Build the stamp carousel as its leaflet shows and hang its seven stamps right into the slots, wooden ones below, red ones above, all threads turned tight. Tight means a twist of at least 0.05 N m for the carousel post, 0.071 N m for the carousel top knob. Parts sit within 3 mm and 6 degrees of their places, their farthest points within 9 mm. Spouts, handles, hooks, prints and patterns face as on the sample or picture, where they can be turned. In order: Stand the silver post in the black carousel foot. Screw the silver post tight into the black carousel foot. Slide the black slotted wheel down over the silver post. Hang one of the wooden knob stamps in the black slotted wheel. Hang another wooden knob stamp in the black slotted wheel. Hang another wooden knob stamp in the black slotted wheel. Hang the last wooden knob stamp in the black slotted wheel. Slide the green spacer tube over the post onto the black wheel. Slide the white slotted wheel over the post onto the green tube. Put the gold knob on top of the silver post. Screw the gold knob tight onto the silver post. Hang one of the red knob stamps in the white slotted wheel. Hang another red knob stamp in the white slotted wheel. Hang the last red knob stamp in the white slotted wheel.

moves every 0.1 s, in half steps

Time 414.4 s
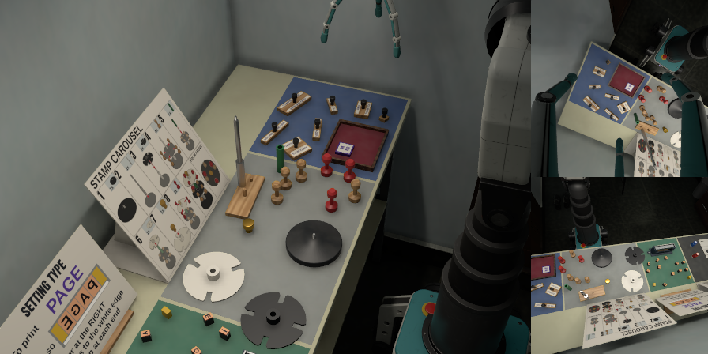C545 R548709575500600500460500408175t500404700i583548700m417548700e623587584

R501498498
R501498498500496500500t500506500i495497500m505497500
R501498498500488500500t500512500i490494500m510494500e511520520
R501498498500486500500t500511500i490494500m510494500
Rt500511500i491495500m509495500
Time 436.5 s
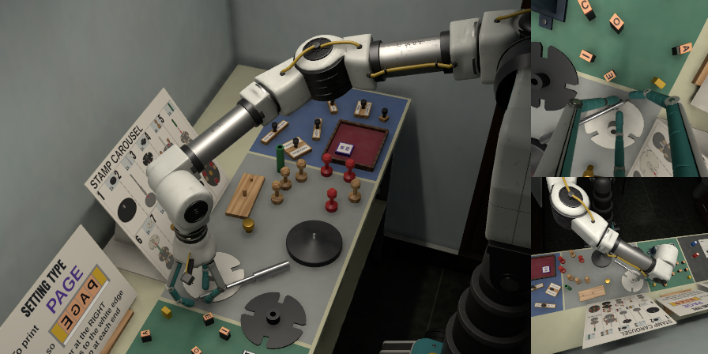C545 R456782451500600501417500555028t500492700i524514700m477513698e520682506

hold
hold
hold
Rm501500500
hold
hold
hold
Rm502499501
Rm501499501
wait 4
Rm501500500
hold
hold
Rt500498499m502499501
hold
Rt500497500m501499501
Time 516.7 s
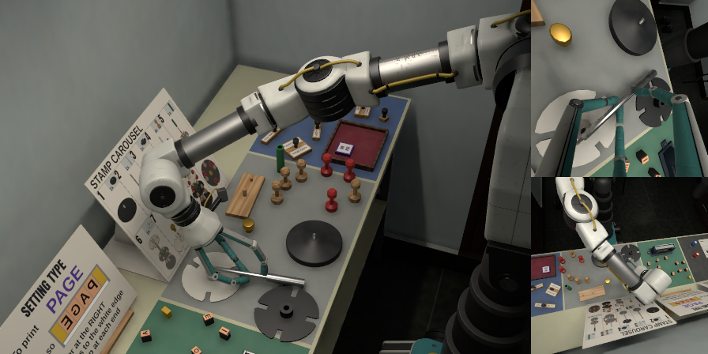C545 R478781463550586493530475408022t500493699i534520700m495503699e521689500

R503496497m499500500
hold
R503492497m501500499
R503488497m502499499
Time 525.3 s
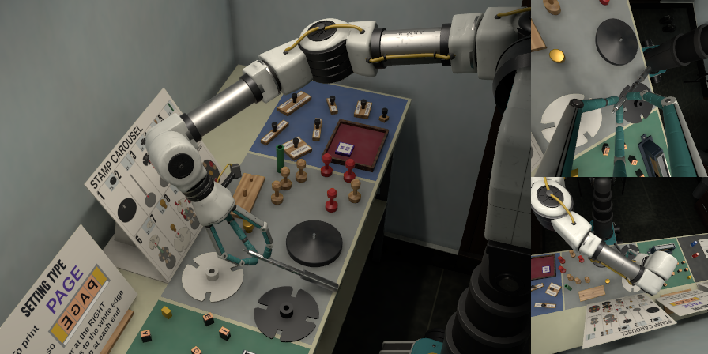C545 R484764462544590494532478408011t500493700i519510700m494504699e523679516

Rm501499500
R500500498502500508500t500503499
Rm502498500
R500498498t500503498m503498500
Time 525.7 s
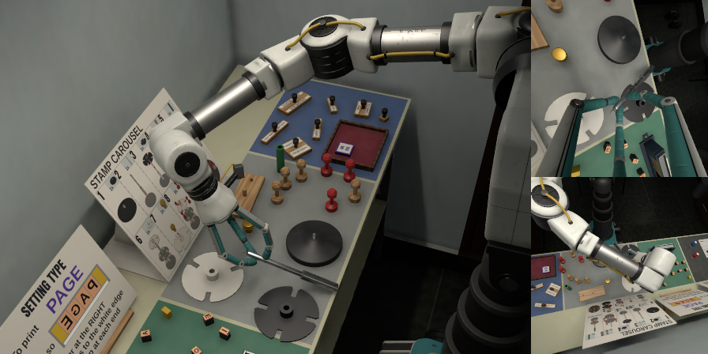C545 R483765462541591494532480408011t500493700i519511700m494503700e523679519

hold
hold
hold
R501500498
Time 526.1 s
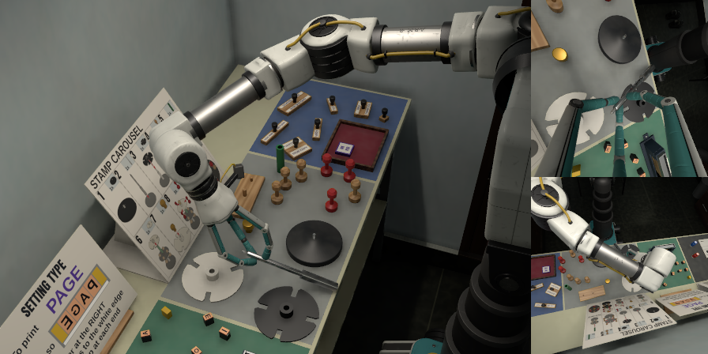C545 R483765462540591494533480408010t500493699i519511700m494503700e523679519

R500502498
R500504498500500498500
R498506499
R496508499499500496500
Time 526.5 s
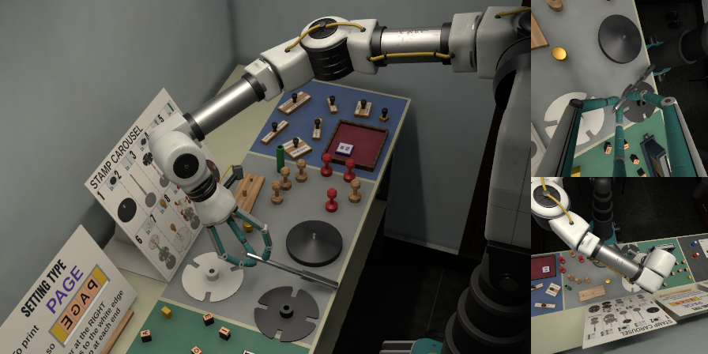C545 R483765462541591494532479408011t500493699i519511700m494503700e523679518

R494510499499500496500
R494510499501500496500
R494510499
R494506499500500498500
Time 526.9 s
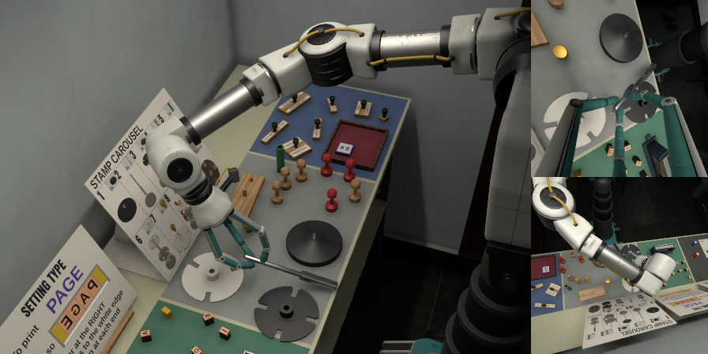C545 R482767462543590494532479408011t500493699i519511700m494503701e523681515

R492504500
R490500500t500501500m501500499
R490498500m500501499
R491498498m499501499
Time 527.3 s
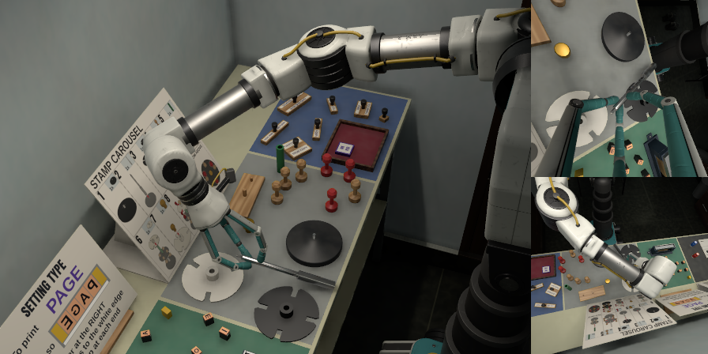C545 R480768462544590493532478408012t500493700i519511700m493504700e522681514

Rt500503500m500501499
R498498499t500504500m502500499
Rt500505499m503498498
hold
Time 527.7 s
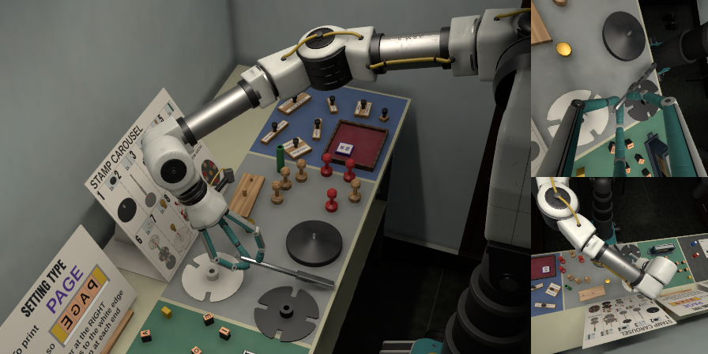C545 R480768462544590493532478408012t500494700i519511700m493505700e522681513

hold
hold
R500496502502502500500
R499496506502506500500
R498494511500508502500
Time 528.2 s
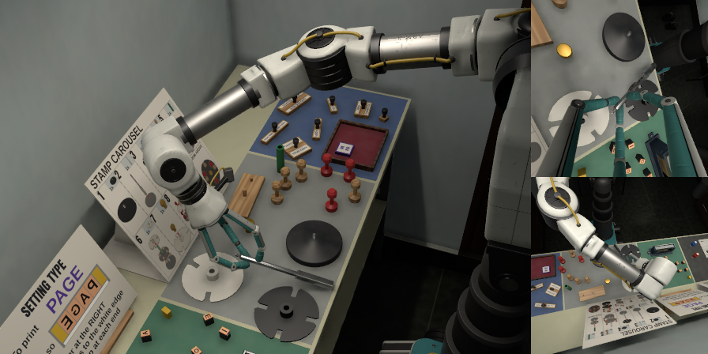C545 R479768463544590493530478407011t500494700i519511700m493505699e522681513

R500494516500512502500
R499494521500514502500
R498496525500516502500
R497496530500518502500
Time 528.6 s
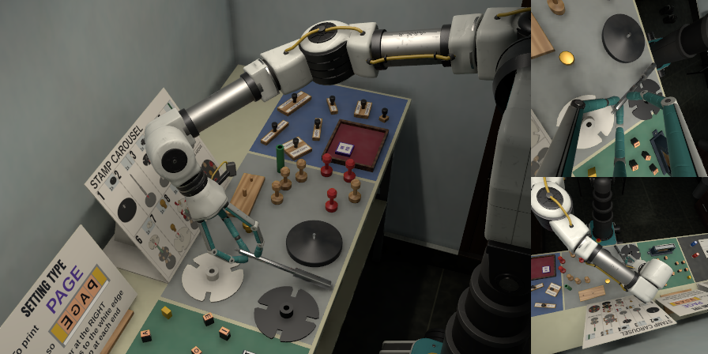C545 R479767466542590490523479405011t500494700i519511700m493505699e523681517

R499496529500518500500
R499496531500520500500
R499498531500520500500
R499498531500520500500
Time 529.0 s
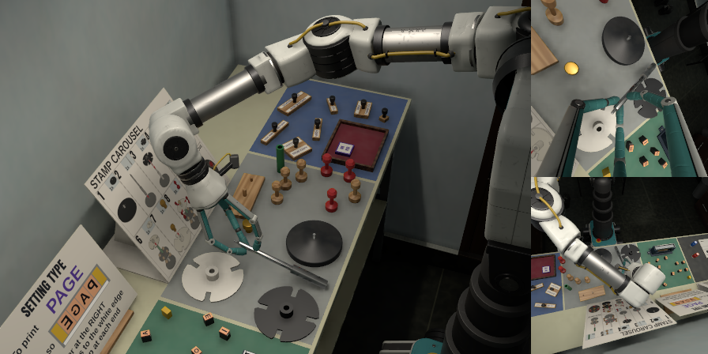C545 R478767471541590486513479403011t500494700i519511700m493505699e525681522

R499496531500520500500
R499496531500518502500
R497496530502516501500
R494496528502514501500
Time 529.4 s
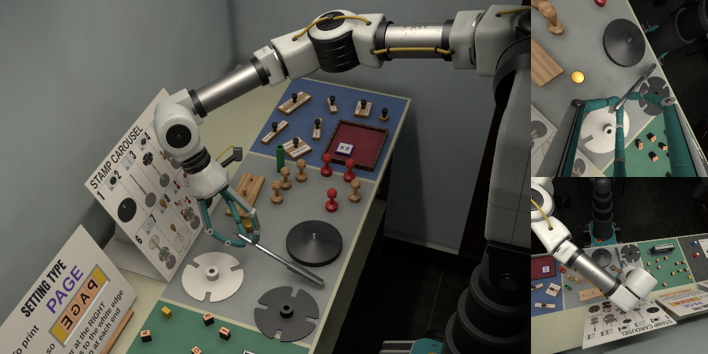C545 R478767475539590482505479402011t500494700i519511700m493505699e528681527

R491496523502512501500
R488494519500508502500
R485494514500504502500
R481494506500498502500
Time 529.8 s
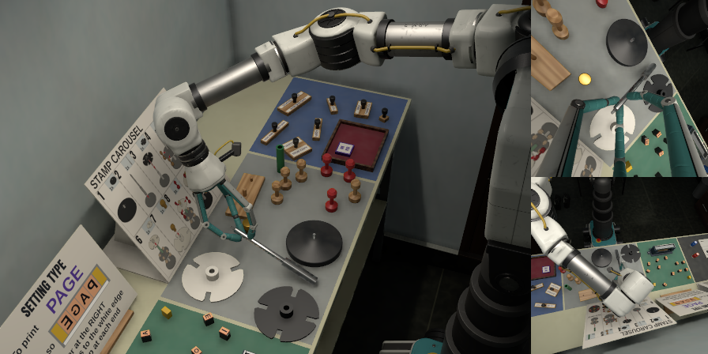C545 R475766479538591480500479402011t500494700i519511700m493505699e528681528

R479494497503492503500
R479492488503488503500
R481492480503484503500
R482490477503482503500
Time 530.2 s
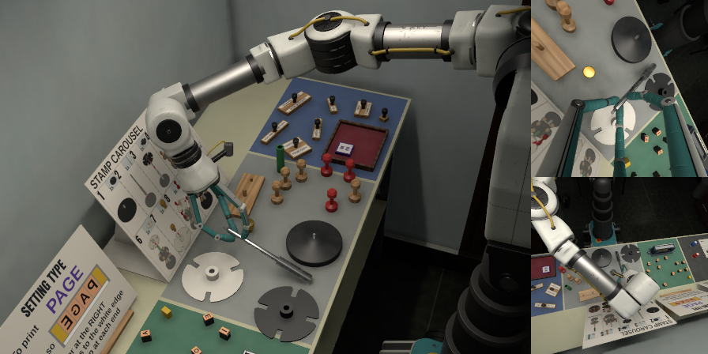C545 R472766478538591484506480402011t500494700i519511700m493505699e526680524

R485490471501480506500
R487490470501480506500
R488488468502480508500
R491488469504480507500
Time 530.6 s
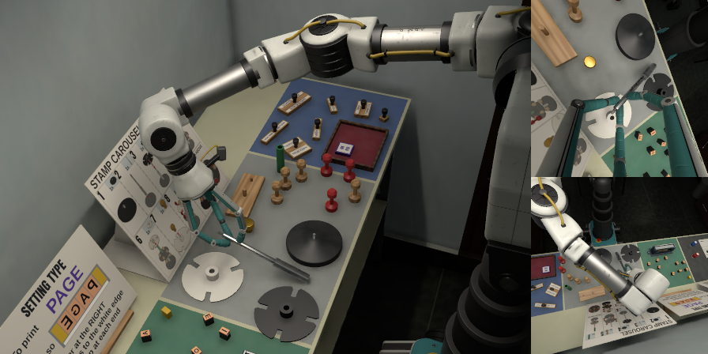C545 R470765474536592488517481403011t500494700i519511700m493505699e523678519

R495484468504480509500
R499484469502480510500
R503480470503482512500
R506480472503482512500
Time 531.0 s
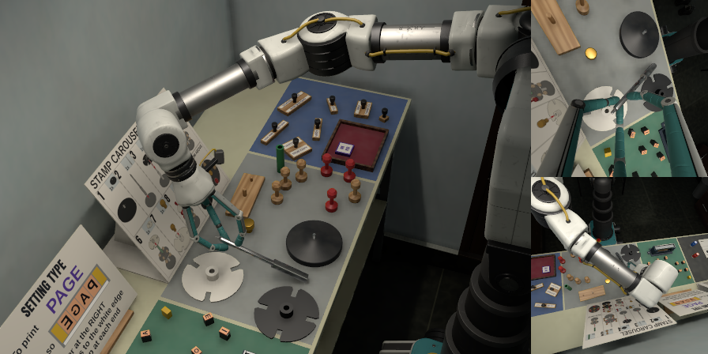C545 R469762470532594493529484406011t500494700i519511700m493505699e522676517

R508478473503484514500
R509480475503486514500
R510482479503488512500
R506484482502490510500
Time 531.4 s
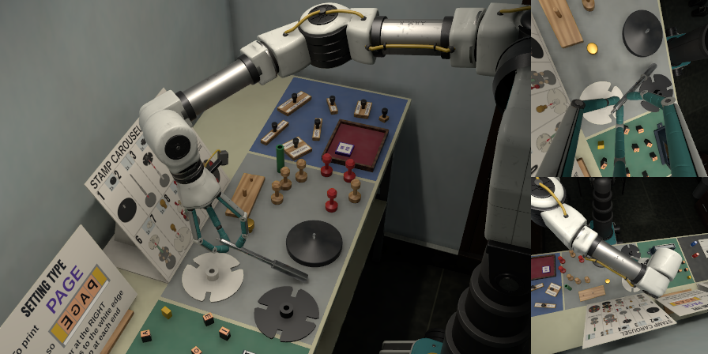C545 R470760467526596497537487408011t500494700i519511700m493505699e522673519

R505488486501492506500
R504490489501494504500
hold
hold
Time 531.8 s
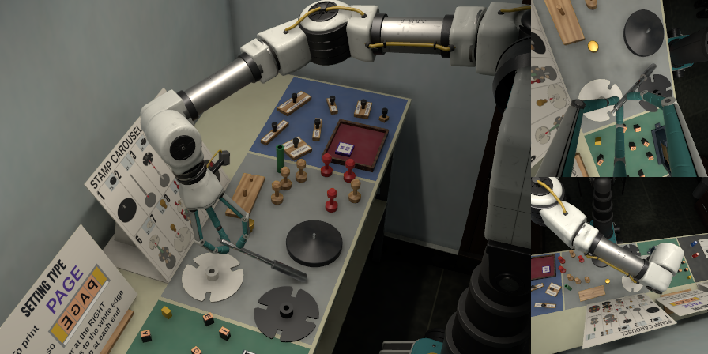C545 R470759466524597498540488409011t500494700i519511700m493505699e522671520

hold
R501498496500498502500
R499498494500496502500
R496496491500494502500
R493496487500490502500
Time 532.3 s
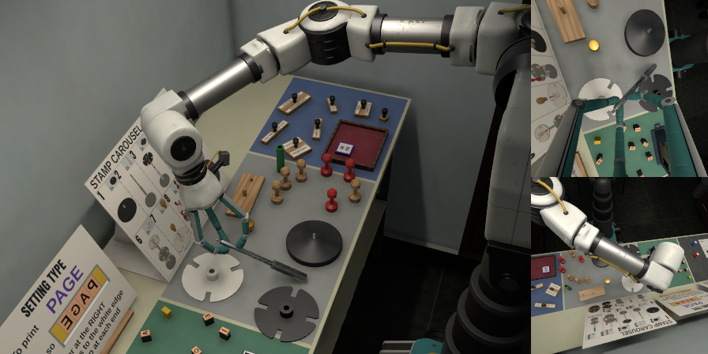C545 R470759465524597499542489410011t500494700i519511700m493505699e522671519

R490494482500486502500
R488494476500482502500
R489494470501478504500
R490494465499476504500
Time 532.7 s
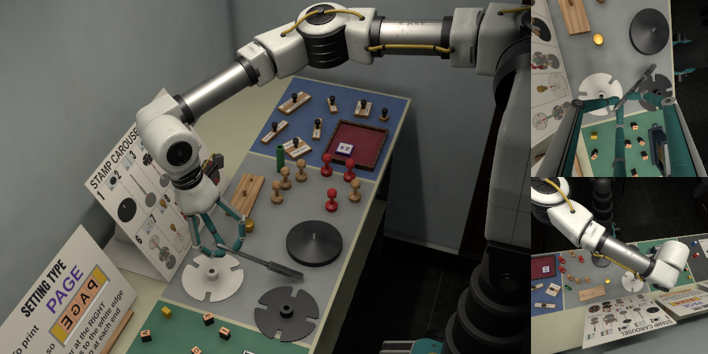C545 R468758462523597501549489414011t500494700i519511700m493505699e521671516

R491494463499474504500
R495494460500472502500
R498496457500470502500
R500496457500470502500
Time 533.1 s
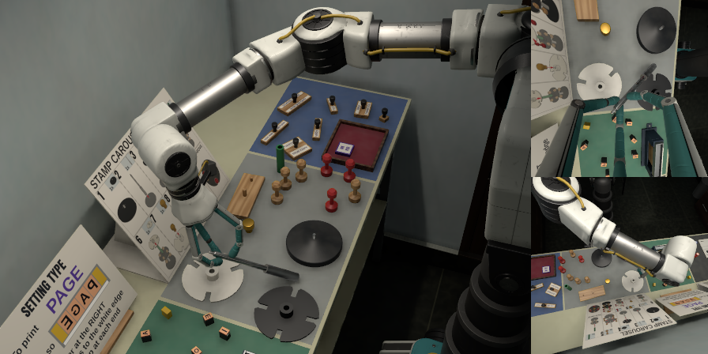C545 R467758457521598504562490422011t500494700i519511700m493505699e519670510

R503496458500470502500
R505496460500470502500
R507496459500470502500
R511496458499470502500
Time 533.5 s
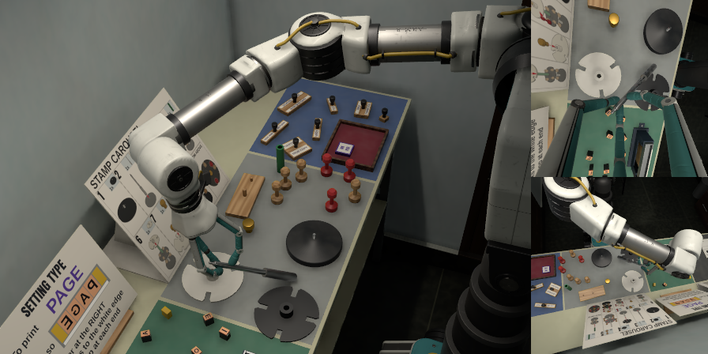C545 R467758451520598507572490432011t500494700i519511700m493505699e517670505

R513496458499468502500
R515496459499468502500
R518496461500468502500
R520496462500470502500
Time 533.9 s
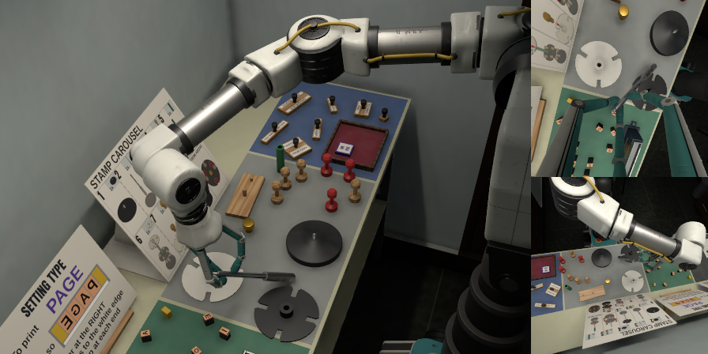C545 R469757445517598510584491447011t500494700i519511700m493505699e517669502

R522496464500470500500
R525496465498468500500
R527496467498468500500
R530496468499468502500
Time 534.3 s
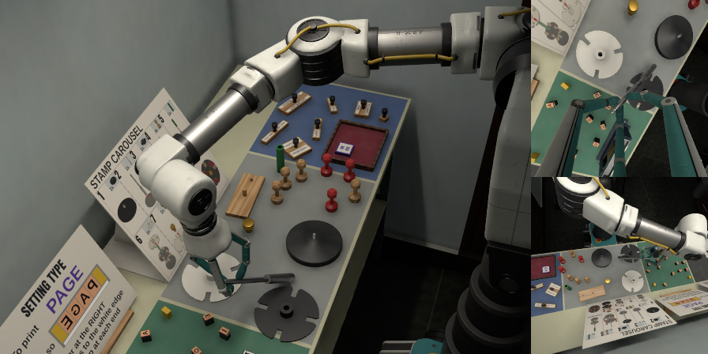C545 R472757440515598512592491462011t500494700i519511700m493505699e516668500

R532496472499470502500
R533496474499470502500
R534496480498470500500
R535496484498472500500
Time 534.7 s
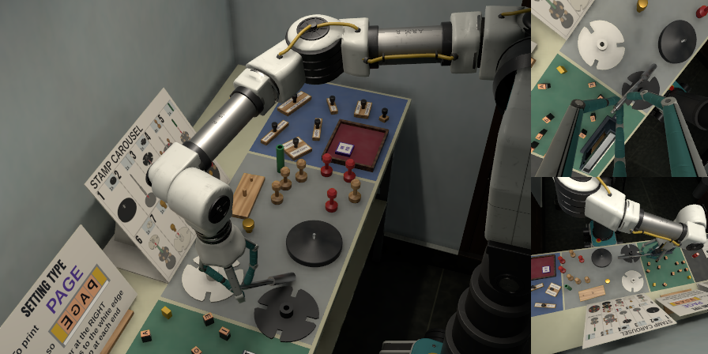C545 R476757436512598513597491476011t500494700i519511700m493505699e516667500

R537494489498474500500
R536494496499478502500
R536494504497480503500
R533494511497484503500
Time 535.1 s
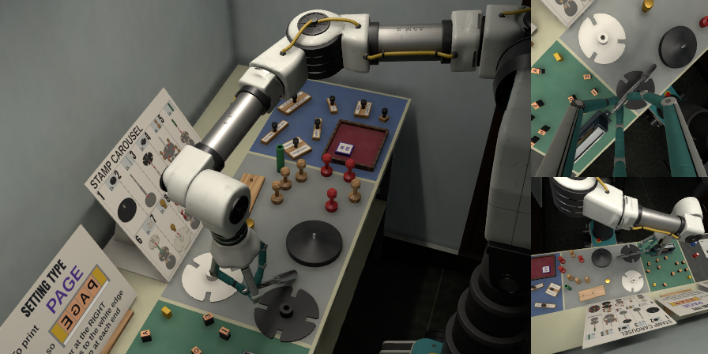C545 R482756435509599514599492491011t500494700i519511700m493505699e516666503

R530494516496488501500
R527494518
R521494518498496500500
R516494515498498500500
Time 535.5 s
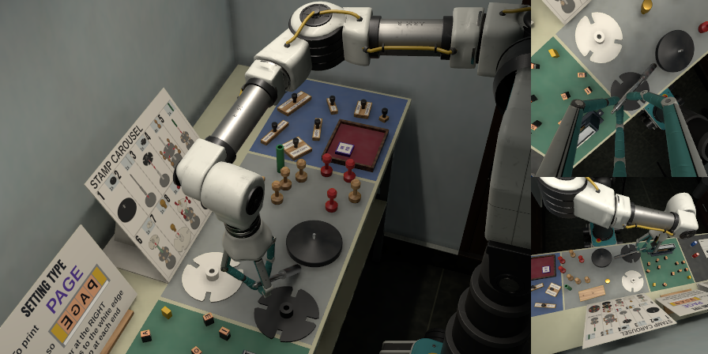C545 R486755438508599512600493496011t500494700i519511700m493505699e518665508

R511496512
R508496506
hold
hold
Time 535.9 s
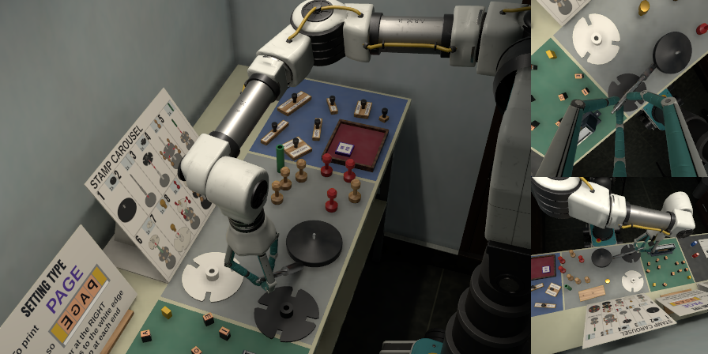C545 R488755440507599512600493497011t500494700i519511700m493505699e518665511

R502498500
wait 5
R501500498
hold
hold
R501498498499498502500
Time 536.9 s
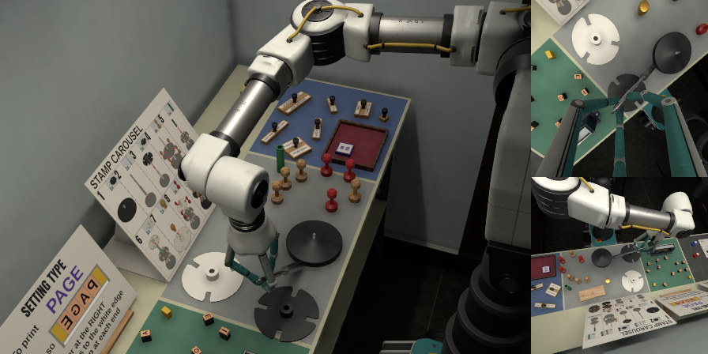C545 R488755440508599512600493497011t500494700i519511700m493505699e518665511

R502494500497498503500
R505490503495498505500
R506488509493500506500
R509484512489500507500
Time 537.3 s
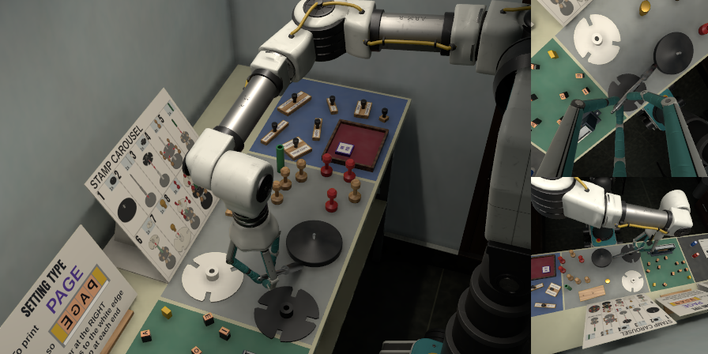C545 R488754440505599510600495498011t500494700i519511700m493505699e519665513

R512480516487498507500
R514476517487498507500
R515474519489498507500
R515476521491500506500
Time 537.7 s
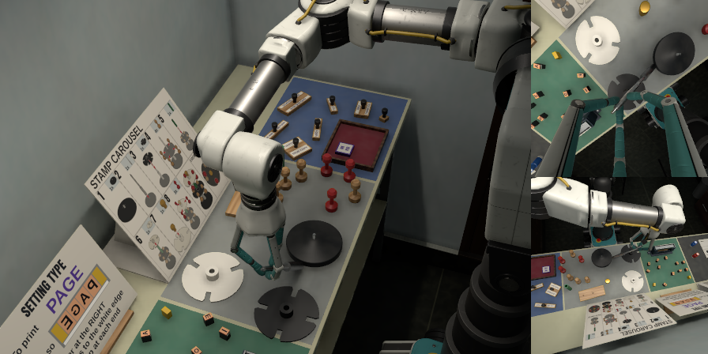C545 R490751443501600503600499499011t500494700i519511700m493505699e522663521

R515476521
R516478523
R515480521498500500500
R516482523
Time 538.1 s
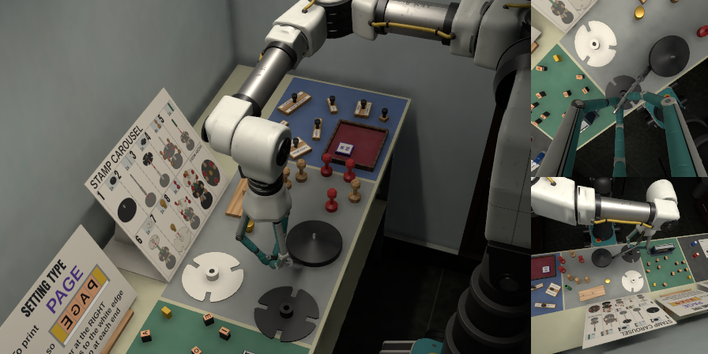C545 R492748447500600501600500499011t500495700i519511700m493504699e525662527

R516486525t500498499m502498501
R518490525t500497499m503497501
R518496527e517490527
R518500527i498499500m504498500
